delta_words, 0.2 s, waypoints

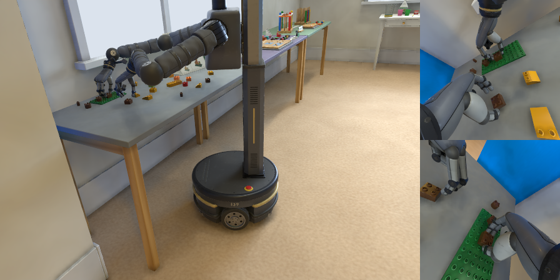R -604 479 1622, -3 100 0, -48 -1 -88, 25, tips 14 26 124, 23 66 125, 6 66 125, -10 42 56, -22 41 51. L -459 457 1515, -1 100 0, 98 1 -20, 46, tips 15 -16 124, 23 -77 125, 6 -77 125, -10 -40 66, -21 -39 60. Base. Camera 1266, -3 44 90, 100 6 0

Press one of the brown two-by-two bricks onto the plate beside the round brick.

R left 1 away 1 close 13t501503499i500499500m500499500r500501500l500500500 L left 2 down 20 tipright 1 close 10t500496500i501505500m500504500r500500500l500500500
